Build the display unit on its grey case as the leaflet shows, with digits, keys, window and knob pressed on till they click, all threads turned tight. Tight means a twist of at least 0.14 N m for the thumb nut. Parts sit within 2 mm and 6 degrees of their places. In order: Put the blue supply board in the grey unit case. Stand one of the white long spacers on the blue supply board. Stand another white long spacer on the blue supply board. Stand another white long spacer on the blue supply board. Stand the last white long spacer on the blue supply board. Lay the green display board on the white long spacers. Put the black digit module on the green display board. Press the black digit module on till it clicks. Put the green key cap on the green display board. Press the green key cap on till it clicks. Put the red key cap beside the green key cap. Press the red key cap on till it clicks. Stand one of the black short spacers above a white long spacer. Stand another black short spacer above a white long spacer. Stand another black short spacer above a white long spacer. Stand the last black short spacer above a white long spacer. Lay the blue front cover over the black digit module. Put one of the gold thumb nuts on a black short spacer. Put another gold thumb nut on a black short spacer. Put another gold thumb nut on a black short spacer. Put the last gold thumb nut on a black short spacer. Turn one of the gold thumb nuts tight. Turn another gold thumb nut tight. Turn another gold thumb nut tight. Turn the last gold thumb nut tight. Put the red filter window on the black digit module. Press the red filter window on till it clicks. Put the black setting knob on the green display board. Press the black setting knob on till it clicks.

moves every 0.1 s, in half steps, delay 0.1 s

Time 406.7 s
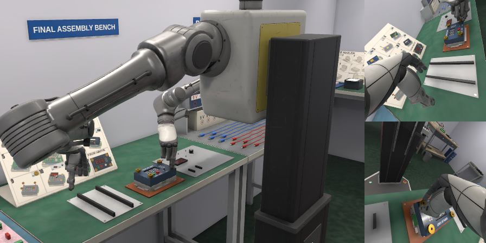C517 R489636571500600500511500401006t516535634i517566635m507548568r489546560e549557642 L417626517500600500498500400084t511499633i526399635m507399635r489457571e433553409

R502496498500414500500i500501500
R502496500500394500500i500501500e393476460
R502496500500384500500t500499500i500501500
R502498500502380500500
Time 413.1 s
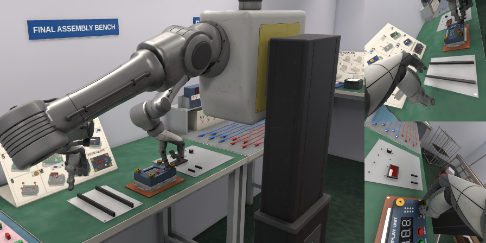C517 R489636571500600500593500537007t516534634i516567636m507547580r489543571e510548622 L417626516500600500498500400084t511499633i526399635m507399635r489457571e432553409

R502500500500566500500t500508498i501493498m500500497r500501498
R502498500500596500500t501514496i502488496r500500497
R502498500500612500500t501514496i502488496m500500496r500500497e561516547
R502498500500616500500t501514496i502487496m500500497r500500497
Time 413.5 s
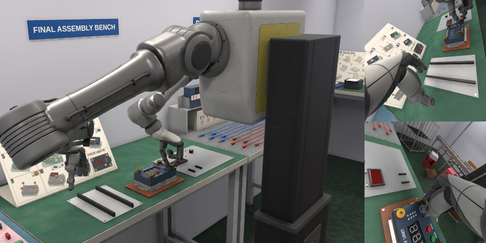C517 R489636571500600501599500489004t516536634i517566635m507547578r489544569e516550626 L417626517500600500498500400084t511499633i526399635m507399635r489457571e432553409

R502498500498616502500t501514495m500500497r500500497
R502498500498614502500t501514495m500500497r500500497
R502498500498612502500t501514496m500500497r500501497e599514549
R502498500498606502500t501514496m500500497r500501497
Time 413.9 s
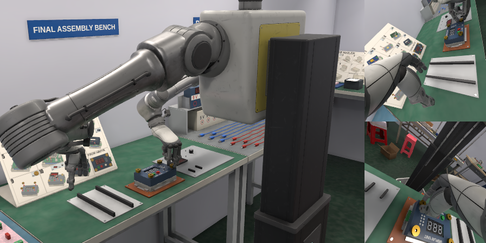C517 R489636571500600501553501415004t516536634i517565635m507547573r489544565e537555639 L417626517500600500498500400084t511499633i526399635m507399635r489457571e433553409

R502498500498590502500t501514496i502488496m500500497r500501497
R504498501498566502500t501511497i501491497
R502498498500526502500t500504499i500497499m500500501r500500501
R502498498500486502500t500499500i500501500m500500502
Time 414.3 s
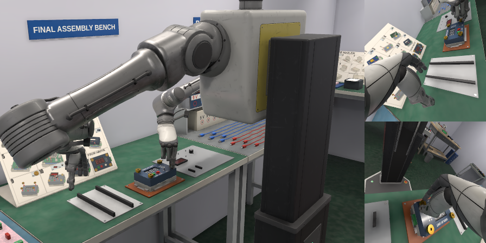C517 R489636571500600500509500400005t516536634i517566635m507547571r489545562e549557643 L417626517500600500498500400084t511499633i526399635m507399635r489457571e433553409

R502498498500444500500
R502496498500414500500i500501500
R502496498500394500500t500500499
R502498498500384500500t500498500i500502500
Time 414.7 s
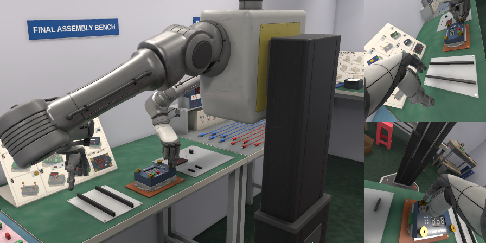C517 R489636571499600500550500413008t516534634i517568635m507547573r489545563e541555640 L417626517500600500498500400084t511499633i526399635m507399635r489457571e433553409

R502498500500380500500e394478444
R504498501502380498500r500500501
R504498501504380499500t500499500m500500502r500499504
R504500501502384500500t500502500i499499500m499500508r500499508
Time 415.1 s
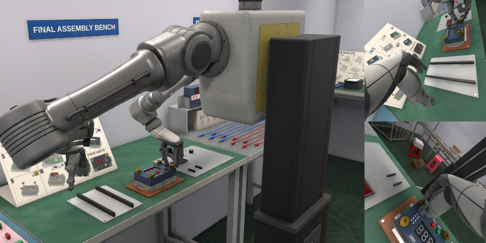C517 R489636571500600499598500480010t515532634i517570635m507547573r489545564e521551630 L417626517500600500498500400084t511499633i526399635m507399635r489457571e433553409

R504500501502404500500t501505500i500496500
R504500501502432500500e462482469
R502498500502478500500t500499500i501495500m500500501
R502498500502522500500t500504499i500496499
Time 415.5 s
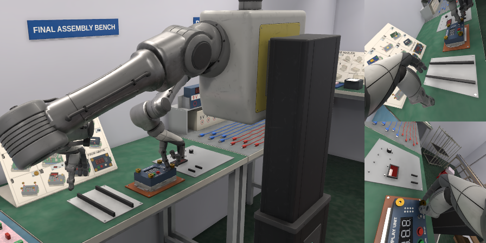C517 R489636571500600499592500538007t516534635i517568636m506547580r489544572e510548622 L417626517500600500498500400084t511499633i526399635m507399635r489457571e433553409

R502498500502566500500t501510497i501492497m500500497r500500497
R502498502500596500500t501512497i501491497m500500496
R502498500498612500500t501509498i501494498r500500497
R502498500498616500500t501510498i501493498m500500497r500500497
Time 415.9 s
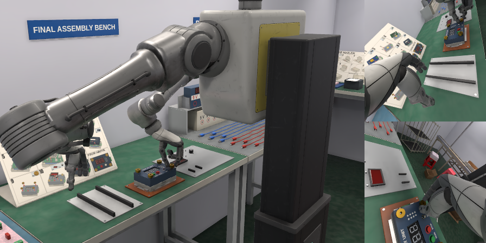C517 R489636571500600500598500479005t516535634i517566635m507547577r489544569e519551628 L417626517500600500498500400084t511499633i526399635m507399635r489457571e433553409

R504498501500616500500t501511497i501491497m500500497r500500497e584516555
R504498501500616502500t501512496i502489496m500500497r500500497
R502498500498612502500t501513495i502488496m500500497r500501497
R502498500498604502500t501514495m500500497r500501497
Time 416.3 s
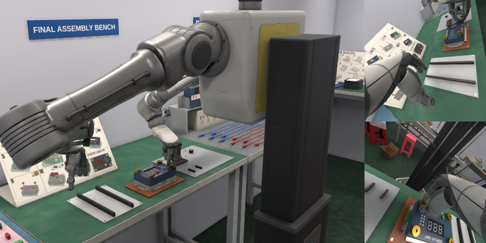C517 R489636571500600501552501415004t516536634i517565635m507547573r489544565e537555639 L417626517500600500498500400084t511499633i526399635m507399635r489457571e433553409

R502498500498588502500t501513496m500500497r500501497e586512531
R504498499498566502500t501510497i501491497
R502498498498528502500t500503499i500497499m500500501r500500501
R502498498500488502500t500499500i500501500m500500502
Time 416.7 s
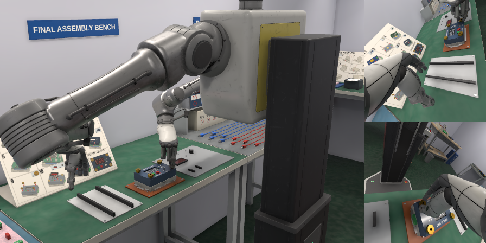C517 R489636571501600500509500400005t516535634i517565635m507547571r489545562e549556643 L417626517500600500498500400084t511499633i526399635m507399635r489457571e433553409

R502496500500444502500
R502496500500412500500i500501500
R502498498500394500500t500499500
R504498499500384500500i500501500
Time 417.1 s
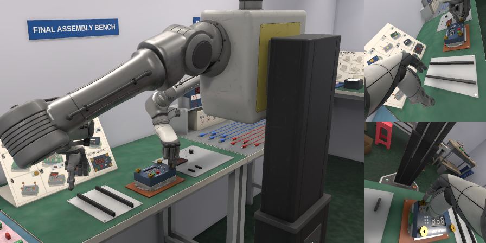C517 R489636571499600500559500419008t516534634i517568635m507548573r489545564e536554638 L417626517500600500498500400084t511499633i526399635m507399635r489457571e433553409

R504498501502380498500e396478444
R504498501502378498500t500499500
R502498500502380498500t500499500m500500501r500499501
R504500501502384500500t500501500i499499500m500500508r500499508e428478445
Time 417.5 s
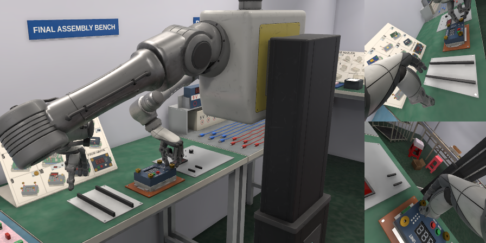C517 R489636571500600499598500480009t516533634i517569635m507548573r489545564e521551630 L417626517500600500498500400084t511499633i526399635m507399635r489457571e433553409

R504500501502404500500t501504500i500496500
R504500501502434500500i500496500m500500505
R504498499502478500500t500501500i500498500
R504498501502522500500t500504499i500495499r500500499
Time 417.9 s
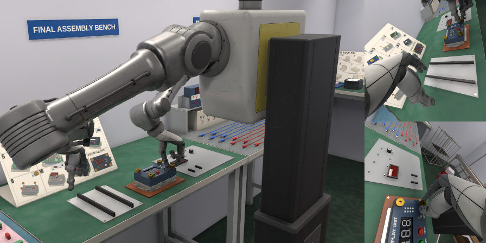C517 R489636571500600499593500538007t516534634i517567636m507547580r489544571e510548622 L417626516500600500498500400084t511499633i526399635m507399635r489457571e433553409

R502498500502566500500t501510497i501490497m500500497r500500497
R502500500500596500500t501512496i502489496r500500497
R502498500498612500500t501513496i502488496m500500496r500500497
R502498500498616500500t501513496m500500497r500500497e574516553
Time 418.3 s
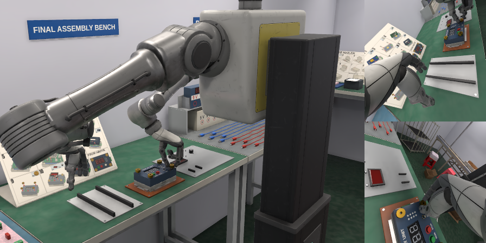C517 R489636571500600501599500489005t516535634i517565635m507547577r489544568e515550626 L417626517500600500498500400084t511499633i526399635m507399635r489457571e433553409

R502498500500616502500t501513496m500500497r500500497
R502498500500614502500t501513496m500500497r500500497
R502498500498612502500t501513496m500500497r500501497
R502498500498604502500t501512496m500500497r500501497e598514543
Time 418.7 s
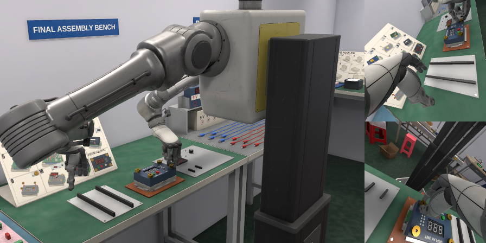C517 R489636571500600501552501415005t516535634i517565635m507548573r489544564e537555639 L417626517500600500498500400084t511499633i526399635m507399635r489457571e433553409

R502498500498588502500t501512496m500500497r500501497
R504498501498566502500t501512496m500500497
R504498501498538502500t501512496m500500497r500501498
Rt501512496m500501498
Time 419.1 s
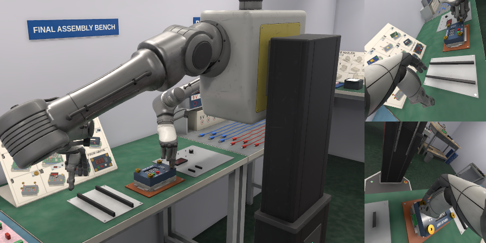C517 R489636571501600500506500400005t516535633i517565635m507548569r489545561e551557643 L417626517500600500498500400084t511499633i526399635m507399635r489457571e433553409

R502498498500504502500t501512496r500501499
Rt501512497
Rt501512496
Rt501512496
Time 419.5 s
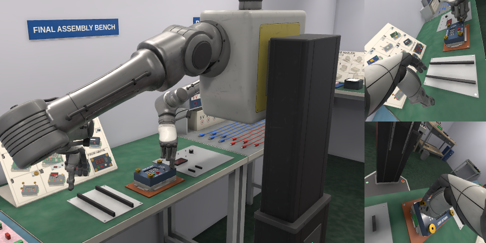C517 R489636571500600500504500400005t516535634i517565635m507549568r489546560e552557643 L417626517500600500498500400084t511499633i526399635m507399635r489457571e433553409

R502498500500496500500t500509498i501492498
R502498500500486500500t500503499i500498499
R502496500500468500500t500499500i500501500
R502496500502438500500
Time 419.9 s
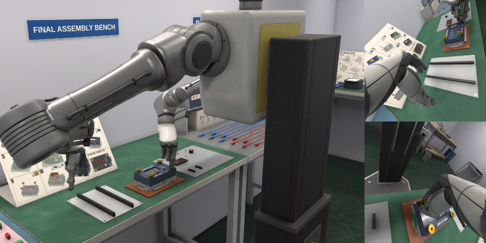C517 R489636571500600500511500401006t516535634i517566635m507549568r489546560e550557643 L417626517500600500498500400084t511499633i526399635m507399635r489457571e433553409

R502496498502410500500t500499500
R502498498500392500500t500499500i500500499
R504498501500384498500t500498500i500501500e391480447
R504498501502380498500i500501500
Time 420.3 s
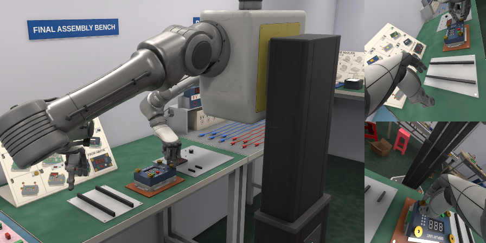C517 R489636571499600499576500435009t516533634i517568635m507549568r489546560e530553635 L417626517500600500498500400084t511499633i526399635m507399635r489457571e433553409

R504498501502380500500t500499500i500501500m500500501r500499501
R504500499502380500500i500501500m500499503r500499503e416480442
R504500501502386498500i500499500m499498512r500497511
R502500500504408499500t501503501i500497501
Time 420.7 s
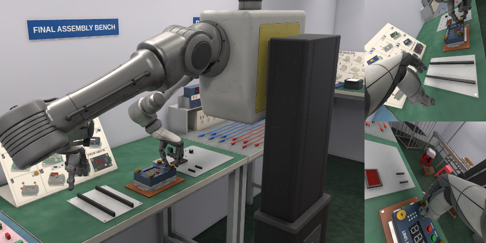C517 R489636571499600499600501503010t516532634i517569635m507548571r489545562e517550627 L417626517500600500498500400084t511499633i526399635m507399635r489457571e433553409

R502500500502438500500i500496500
R504498501502482500500t501504500i500495500m500501502
R504498501502526500500t500502499i500496499
R502500500500570500500t501508497i501491497m500500498r500501499
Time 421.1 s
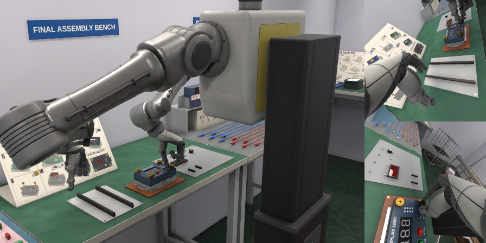C517 R489636571500600500596500530007t516533635i517567636m507547580r489543571e511548622 L417626517500600500498500400084t511499633i526399635m507399635r489457571e432553409

R502500500500598502500t501514496i502487495m500500496r500500497
R502498502500612500500t501515496i502486495r500500497e563516547
R502498500498616500500t501514496m500500497r500500497
R502498500498616502500t501514496i502488496m500500497r500500497
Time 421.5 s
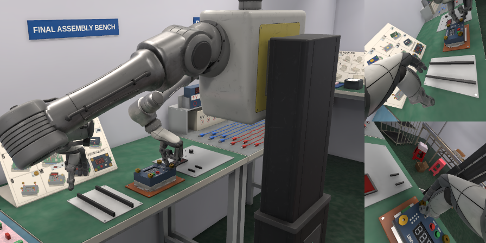C517 R489636571500600501590500457005t516535634i517564635m507547576r489543568e523552631 L417626517500600500498500400084t511499633i526399635m507399635r489457571e433553409

R502498500500614502500t501514496m500500497r500500497e594516554
R502498500500610502500t501514496m500500497r500500497
R502498500498604502500t501514496m500500497r500501497
R504496501498586502500t501514496m500500497r500501497
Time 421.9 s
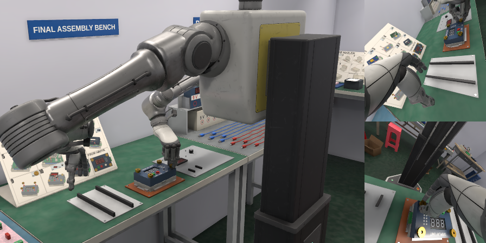C517 R489636571500600501543501409005t516535634i517565635m507547573r489544564e537554639 L417626517500600500498500400084t511499633i526399635m507399635r489457571e433553409

R504498501498562502500t500510497i501491497
R502498498498522502500t500503499i500497499m500500501r500499501
R502496498498482502500t500499500i500501500m500500502r500499502
R502496498500442500500
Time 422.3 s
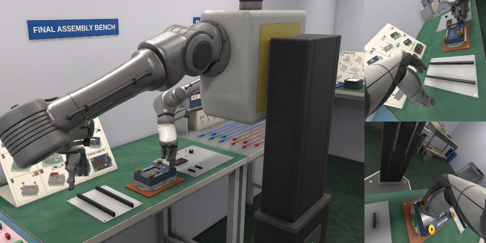C517 R489636571500600500512500401006t516534634i517565635m507547572r489544563e550557643 L417626517500600500498500400084t511499633i526399635m507399635r489457571e433553409

R502496500500412500500t500499500e408478470
R502498500500392500500i500500499
R502498498500384500500t500498500i500502500
R504498499502380500500i500502500
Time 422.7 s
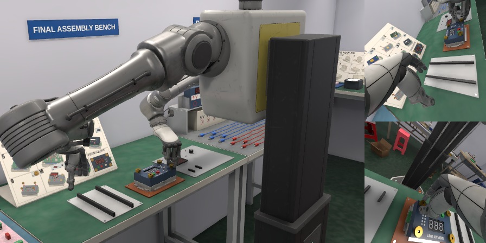C517 R489636571499600499575500434009t516532634i517567635m507548573r489544564e530553635 L416626517500600500498500400084t511499633i526399635m507399635r489457571e433553409

R504498501502380500500m500500501r500500501e403478439
R504500501502380498500m500500502r500500504
R504500501504384499500t500503500i499499500m500500507r500500507
R502500500504406501500t501505500i500496500
